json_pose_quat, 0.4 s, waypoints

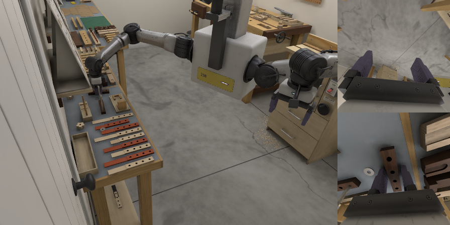R 380 -590 16, 0 0 -100, -59 -81 0, 36. L 322 410 316, 0 0 -100, 0 -100 0, 94. Base. Camera 1080 531 784, -62 -52 -59, -65 76 2
{"right": {"position": [0.380, -0.590, 0.016], "rotation": [0.000, -0.951, 0.310, 0.001], "gripper": 0.036}, "left": {"position": [0.322, 0.410, 0.316], "rotation": [0.000, 1.000, 0.001, 0.000], "gripper": 0.094}, "base": [0.000, 0.000, 0.000]}

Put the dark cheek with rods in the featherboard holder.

{"right": {"position": [0.380, -0.590, 0.027], "rotation": [-0.001, -0.952, 0.307, 0.002]}, "base": [0.001, -0.001, -0.001]}
